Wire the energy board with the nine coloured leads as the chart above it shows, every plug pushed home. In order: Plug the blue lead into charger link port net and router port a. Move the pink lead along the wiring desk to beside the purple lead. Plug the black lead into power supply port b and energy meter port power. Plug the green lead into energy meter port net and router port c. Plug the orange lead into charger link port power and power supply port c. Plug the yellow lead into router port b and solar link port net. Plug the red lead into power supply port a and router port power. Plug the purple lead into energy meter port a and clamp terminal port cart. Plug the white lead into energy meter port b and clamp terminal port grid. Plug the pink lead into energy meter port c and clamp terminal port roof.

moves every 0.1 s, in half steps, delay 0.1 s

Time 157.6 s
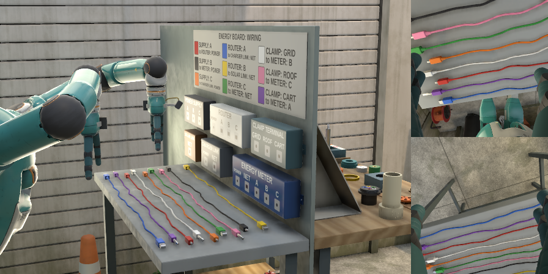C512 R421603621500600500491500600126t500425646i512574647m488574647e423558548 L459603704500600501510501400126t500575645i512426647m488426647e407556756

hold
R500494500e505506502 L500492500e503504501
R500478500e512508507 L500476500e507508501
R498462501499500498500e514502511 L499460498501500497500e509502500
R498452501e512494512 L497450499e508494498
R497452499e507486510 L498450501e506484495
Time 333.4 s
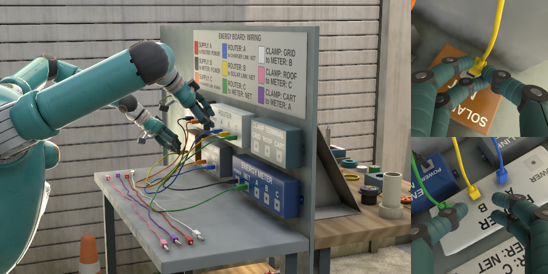C512 R499578658558569543484458589027t500478646i512522647m488521646e467531559 L472619746571570508452540578000t500511645i512486647m488505642e363546744

L508500503
L508500503
L511500504t500485493i500523489m500503498
L513500505t500481490i500525487m500505496
L514500507t500478488i500528485m500508495
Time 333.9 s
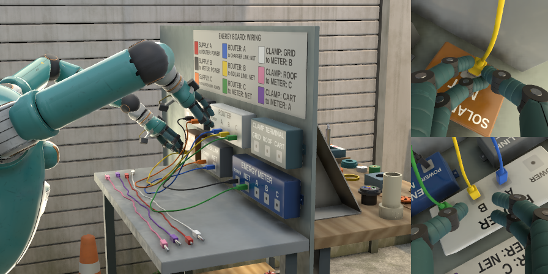C512 R499578658558569543484458589027t500478646i512522647m488521646e467531559 L474619746571570508452540578000t500511645i512486647m488505642e364546743

L513500505t500475485i500531483m500510493
Lt500472483i500533481m500512492
Lt500470481i500536479m500514491
hold
Lm500513491
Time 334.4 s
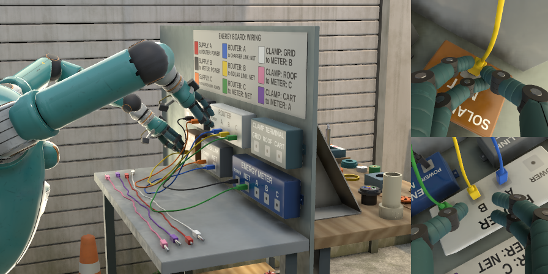C512 R499578658558569543484458589027t500478646i512522647m488521646e467531559 L475619747570571508452539578000t500510644i512486647m488507640e365546743

L508500498
hold
L511500499
L516500501
L519500502
L521500503
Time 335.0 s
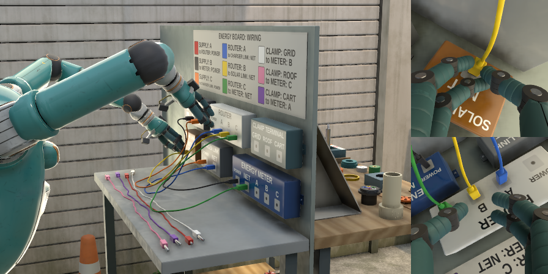C512 R499578658558569543484458589027t500478646i512522647m488521646e467531559 L475619747570571508451539578000t500509644i512486647m488507640e366546743

L522502505
L525500506t500468478i500532483e518498496
L528500507e522496494
L529500506
L521506503
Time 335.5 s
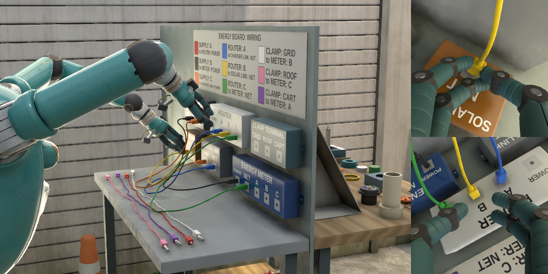C512 R499577658559569543484458589027t500478646i512522647m488521646e467531559 L477619747571570508452540578000t500508643i512485647m488507640e368546743

Lt500471480i500535481
hold
hold
L509500500
L512500501
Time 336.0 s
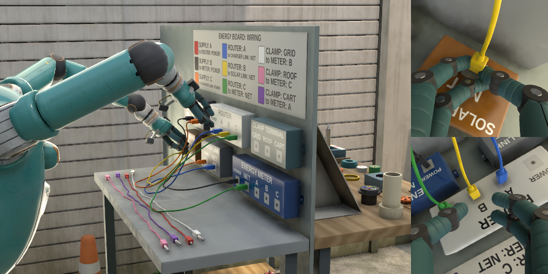C512 R499578658558569543484458589027t500478646i512522647m488521646e467531559 L478620748571570508452540578000t500507642i512485648m488507640e370546742

L514500502
L519500502
L521502503
hold
hold
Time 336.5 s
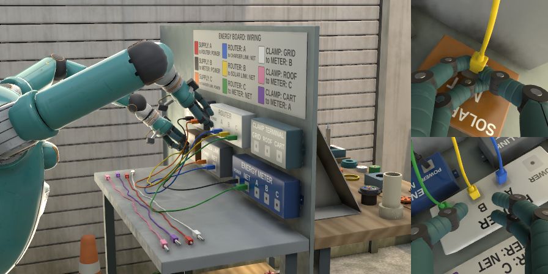C512 R499577658559569543484458589027t500478646i512522647m488521646e467531559 L479620748570571508451539578000t500507642i512485648m488508639e370546742

L520500504
hold
Lt500472482i500533483m500511494
L515500504t500486492i500517493m500505497
L508500503t500501500i500501500m500500501
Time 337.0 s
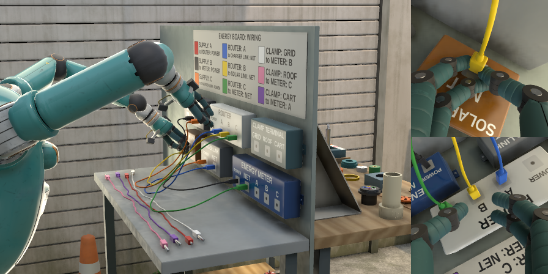C512 R499577658559569543484458589027t500478646i512522647m488521646e467531559 L479620748570571508451539578000t500507642i512484648m488508639e371546742

L504500500t500502500i500499500m500498500
L504500498t500502500i500498500m500497500
Lt500502500i500497500m500495501
L503498496t500509502i500493499m500482505
L502498495t500510503i500494499m500476507
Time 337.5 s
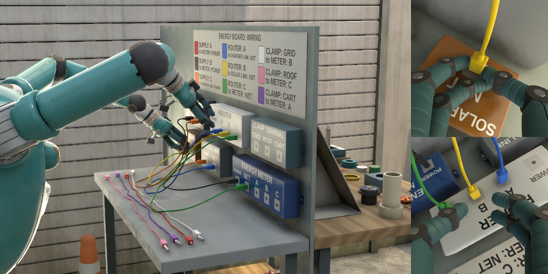C512 R499578658558569543484458589027t500478646i512522647m488521646e467531559 L479620748571570508452540578000t500510642i512481648m488507638e370546742

L499498494t500510503i500498499m500475508
L500496496t500506501m500474507
L502498495t500503501m500475507
L499494494m500476506
L495488494m500477506
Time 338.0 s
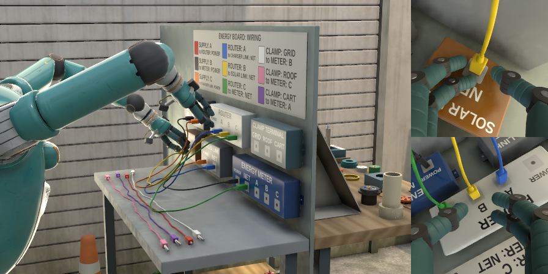C512 R499578658558569543484458589027t500478646i512522647m488521646e467531559 L477619747571570508452539578022t500522645i512477647m488488643e368546743

L488478493m500480505
L477468489i500501499
L469464486m500495501
L466466485m500510499
L475476490m500513498
